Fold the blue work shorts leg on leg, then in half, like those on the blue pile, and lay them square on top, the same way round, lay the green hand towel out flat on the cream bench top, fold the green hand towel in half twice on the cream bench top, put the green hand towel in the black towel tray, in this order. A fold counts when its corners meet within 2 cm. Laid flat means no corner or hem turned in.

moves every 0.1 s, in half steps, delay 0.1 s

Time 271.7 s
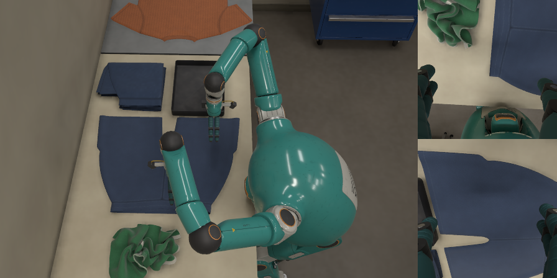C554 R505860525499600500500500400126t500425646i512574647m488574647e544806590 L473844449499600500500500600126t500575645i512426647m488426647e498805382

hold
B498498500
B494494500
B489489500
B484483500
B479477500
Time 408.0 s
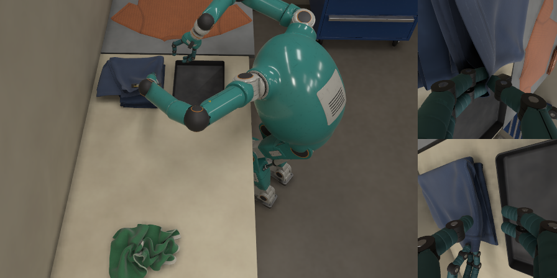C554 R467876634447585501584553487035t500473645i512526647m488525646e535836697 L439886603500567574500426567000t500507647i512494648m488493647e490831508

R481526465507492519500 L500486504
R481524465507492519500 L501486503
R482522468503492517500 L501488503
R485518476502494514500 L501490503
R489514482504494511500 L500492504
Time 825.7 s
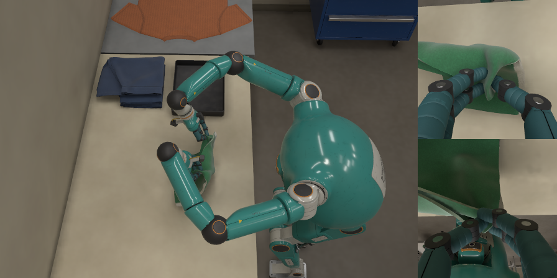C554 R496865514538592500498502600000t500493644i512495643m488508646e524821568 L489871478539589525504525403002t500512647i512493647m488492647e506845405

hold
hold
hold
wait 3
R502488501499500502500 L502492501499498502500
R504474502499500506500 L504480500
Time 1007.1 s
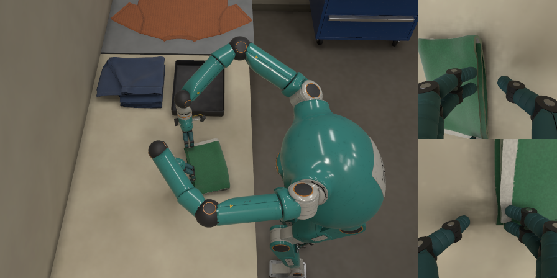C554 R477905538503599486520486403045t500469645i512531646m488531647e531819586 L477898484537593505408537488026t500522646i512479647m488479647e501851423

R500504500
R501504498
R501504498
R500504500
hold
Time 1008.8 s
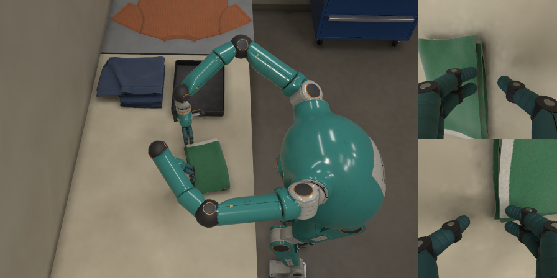C554 R477900538505598482522482404045t500469645i512531647m488530647e532819588 L477898484537593505408537488026t500522646i512479647m488479647e501851423

R486482520486494496500
R488488517492496499500
R492492512494498499500
R495496506
hold
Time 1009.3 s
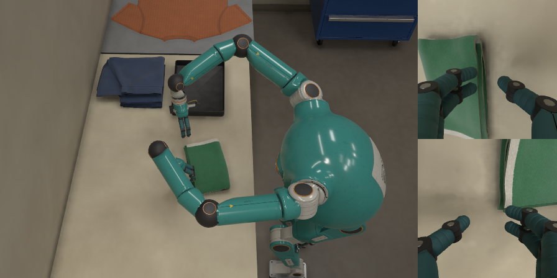C554 R474895543508595471526470408045t500469645i512531646m488530647e534822593 L477898484537593505408537488026t500522646i512479647m488479647e501851423

hold
hold
R503500499503500499500
R504502495504500500500
R508506493508502501500
R510508492512504503500
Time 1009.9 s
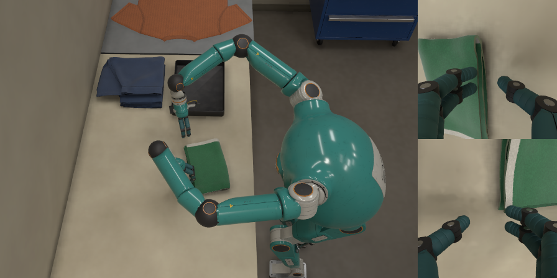C554 R474895543508596472526471408045t500469645i512531646m488530647e533822592 L477898484537593505408537488026t500522646i512479647m488479647e501851423

R511510490514504504500
R512514488515504505500
R511516490518506504500
R510518493518506504500
R504520495514504504500
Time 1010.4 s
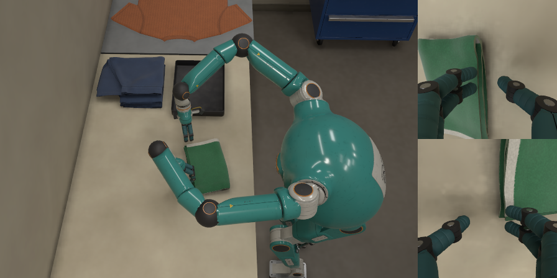C554 R477899541504599486522485404045t500469645i512531646m488530647e533817588 L477898484537593505408537488026t500522646i512479647m488479647e501851423

R502520496510502502500
R501518498
R500516500
R502514501
R502510501
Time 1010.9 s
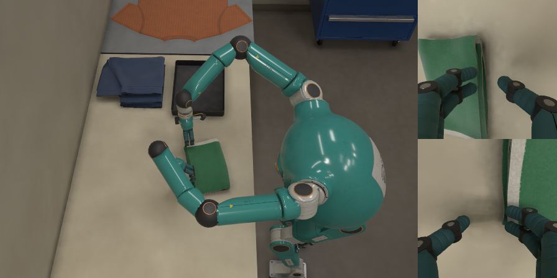C554 R477904540502600493520493402045t500469645i512531646m488530647e532817585 L477898484537593505408537488026t500522646i512479647m488479647e501851423

hold
hold
hold
R500502500
R500504500i500500501
R500506500
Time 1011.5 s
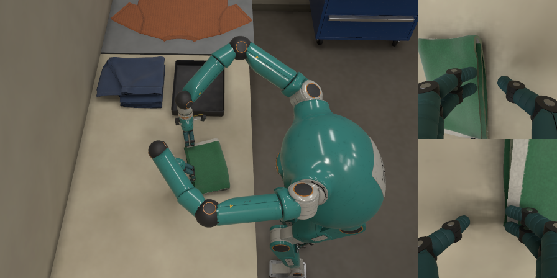C554 R477905540502600493520493402045t500469645i512531646m488530647e531818585 L477898484537593505408537488026t500522646i512479647m488479647e501851423

R500506500i500499501
R500506500
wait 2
R500504500
hold
R500504500i500500499
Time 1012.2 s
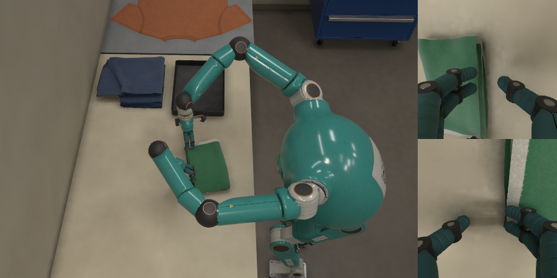C554 R477906540502600493520493402044t500469645i512530647m488530647e531818585 L477898484537593505408537488026t500522646i512479647m488479647e501851423

R500504500
hold
R500504500
hold
Ri500500501
Rm500501500
hold
R500498500
R500494500i500501501
R500488500
R500478500
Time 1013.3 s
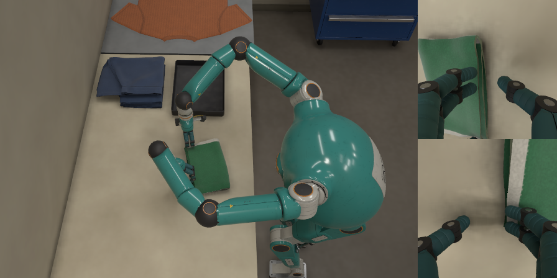C554 R477906540502600493520493402044t500469645i512530647m488530646e531818585 L477898484537593505408537488026t500522646i512479647m488479647e501851423

R497470501498498499500
R493466506495494498500
R488466512492492499500i500500499
R484468517492492499500
R483474519492492499500
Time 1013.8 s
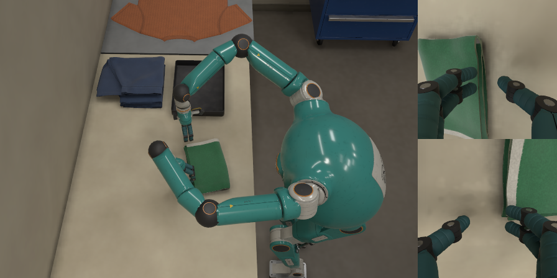C554 R476897542503599489525488404045t500469645i512531647m488531646e533817587 L477898484537593505408537488026t500522646i512479647m488479647e501851423

R483480519494492499500
R484486515496494498500
R488492512496496498500
R493496506
R497498503
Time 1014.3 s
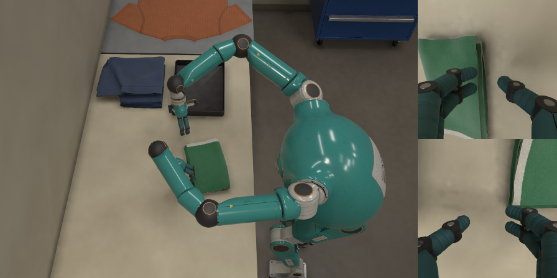C554 R472893546505599484530483406045t500469645i512531646m488531646e533819589 L477898484537593505408537488026t500522646i512479647m488479647e501851423

hold
hold
R503500497500496500500 L502498501t500504500i500496500m500496500
R505498494502490501500 L502496501499500502500t500510500i500491500m500491500
R508496493501482503500 L504492500499498506500i500491500m500491500
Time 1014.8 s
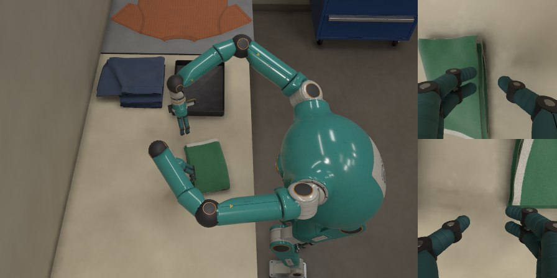C554 R472893545505599484532483407045t500469645i512531646m488531646e533819589 L477897484537593505408537488029t500524646i512477647m488477647e501851423

R509496489501476503500 L506488501499498506500
R512496488501472503500 L509486500499498506500
R514496484501468503500 L511486500499498508500
R515496482503466503500 L513486501498498510500
R516496483503466503500 L513486501499498508500
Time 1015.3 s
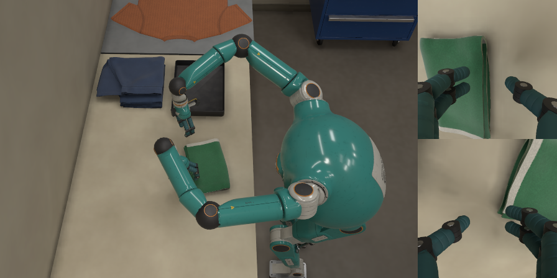C554 R475892542506599487552485416045t500469645i512531646m488531646e533818589 L479895484531595505406531486045t500532646i512470647m488470647e501849420

R516496485501466503500 L513490501499498508500
R514498484501466503500 L514492502499500508500
R515500482503466503500 L515494500499500508500
R516500483503466503500e501492494 L515498500499498508500
R516498483500466504500e502490495 L517500501499498508500
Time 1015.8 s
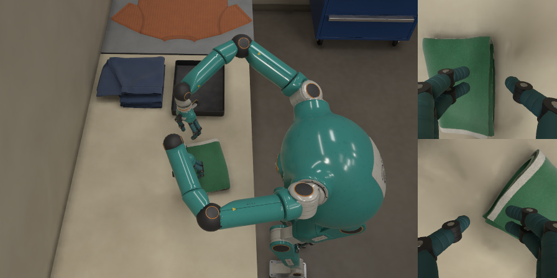C554 R479891538507599491577490438045t500469645i512531646m488531646e533818588 L483892485523597503404523484045t500532646i512470647m488470647e502846417

R516500483500466504500 L519500502499498508500
R516502483503466503500 L519500502499498508500
R516502483503466503500 L521500503499498508500
R516502483501466503500 L522500501499498508500
R516502483501468503500 L522500501499498508500
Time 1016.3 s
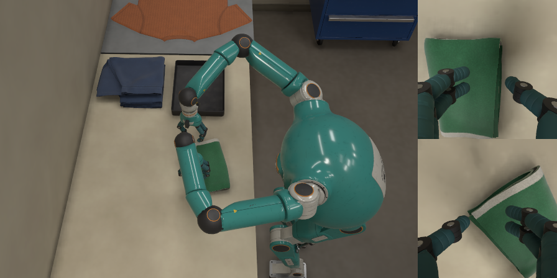C554 R484891533504600495594494466045t500469645i512531646m488531646e533816586 L488892485515599502403515482045t500532646i512470647m488470647e503845414

R519504482503468503500 L523502502499498508500e504488491
R519504482503466503500 L526502501498498510500
R516504483501466503500 L528502502498500510500
R516506483501466503500 L528504502499500508500
R516506485501470503500 L523504502499498506500
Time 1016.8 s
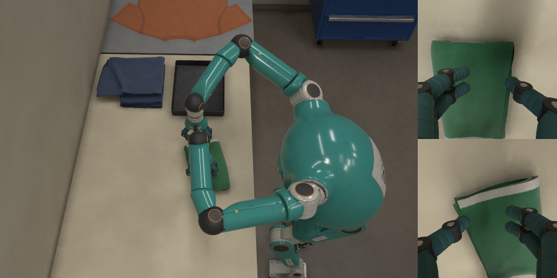C554 R489892528502600499600498501045t500469645i512531646m488531646e533816586 L495893486505600500402505481045t500532646i512470647m488470647e504843413

R515504487501476503500 L520504500499498506500
R511504490501482503500 L517502501
R505502494501486503500 L513502501499500502500
R503502497500492500500
hold
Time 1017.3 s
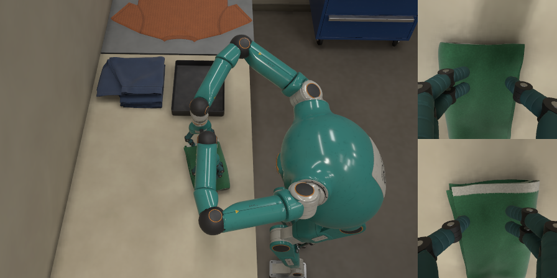C554 R492893525499600500598500520045t500469645i512531646m488531646e532816585 L500893486501600500402500480045t500532646i512470647m488470647e504842412

R500500500 L500500500
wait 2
R498500499 L498500499
R496500500 L496500500 B498499501
R494500499 L493500501 B497498502
R494500499500502500500 L491500500 B496497503
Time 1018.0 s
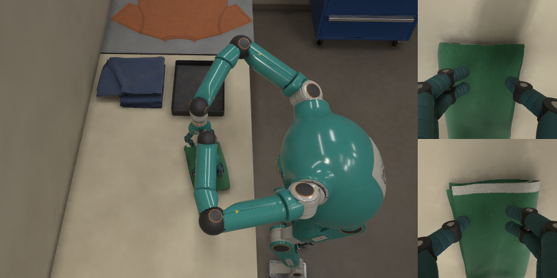C554 R491893525500600500598500520045t500469645i512531646m488531646e532816585 L499893486501600500402501479045t500532646i512470647m488470647e504842412

R491500500 L487500499499502502500 B494496503
R487500501500502500500 L485500500 B493496503
R487498501 L485498500500502500500 B493495504
R483500499500502500500 L481500498 B492494505
R480502500 L478502501500502500500 B490494506
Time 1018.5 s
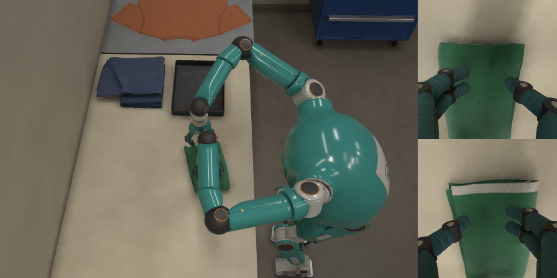C554 R491893525500600500598500520045t500469645i512531646m488531646e533817584 L499893486500600500402500479045t500532646i512470647m488470647e509843413

R480500500500502500500 L478500501 B489494506
R480498500 L477500498502502501500 B489493506
R478500501501504503500e495498487 L474500499502504501500 B489492507
R475502502 L471500500 B488491507
R476500500500502500500 L471500500500502500500 B487491507
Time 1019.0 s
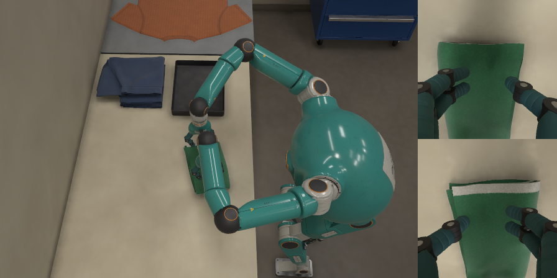C554 R491893525500600500598500520045t500469645i512531646m488531646e536818583 L499893486500600500402500480045t500532646i512470647m488470647e517844414

R476500500500504500500 L471500500500504500500 B486492507
R474500499500504500500 L470500499 B486492508
R474500499500502500500 L470500498500502500500 B487491508
R474500499500502500500 L470500499500504500500 B487491508
R473500501500504500500 L469500501 B486491508
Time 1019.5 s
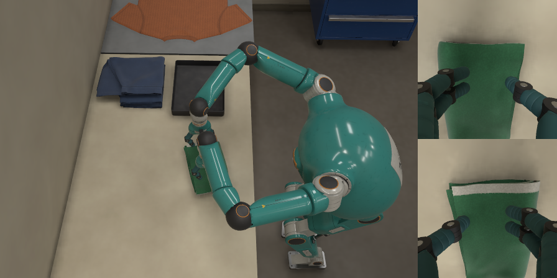C554 R491893525500600500598500521045t500469645i512531646m488531646e539820580 L499893486501600500402501479045t500532646i512470647m488470647e526844417

R474500499499504502500 L470500499499502502500 B486491508
R475500497499504502500 L472500498499504502500e498492510 B487491507
R474500499 L471500500 B488491507
R475500502500502500500 L471500500500502500500 B488492507
R478500501 L474500499500502500500 B488493507
